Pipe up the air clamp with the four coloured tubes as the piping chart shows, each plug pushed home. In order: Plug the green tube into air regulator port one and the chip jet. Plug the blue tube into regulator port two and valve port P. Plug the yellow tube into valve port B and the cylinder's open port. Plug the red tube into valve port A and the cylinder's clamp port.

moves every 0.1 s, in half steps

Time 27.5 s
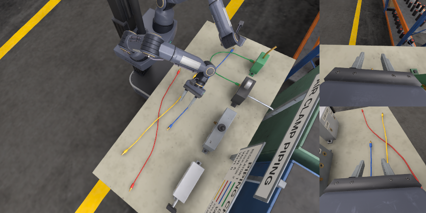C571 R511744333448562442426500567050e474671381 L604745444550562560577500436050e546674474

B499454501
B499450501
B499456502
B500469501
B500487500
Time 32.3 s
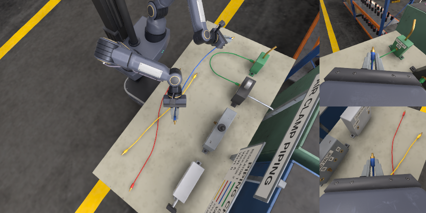C571 R499726309499579439400500501012e429654366 L582724425580553528533500406012e521655474

R526448510502468500500 L458446440500536496500
R530456510500470500500 L454456430500538498500
R532470510500472500500 L456470422500538500500
R536482508498474498500 L458484414500538500500
R538500506498476498500 L466502412500538502500
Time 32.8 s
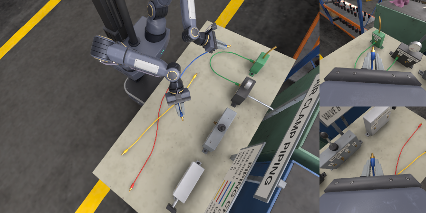C571 R507718311515579441403500475012e425652367 L570716404585552500500500400012e515651475

R540514504496476498500 L472516412500538504500
R542528502494472498500 L480528414500536504500
R542536502492466498500 L486538418500536506500
R540542500492464496500 L492546426500536506500
R538546498492464494500 L498550434500534506500
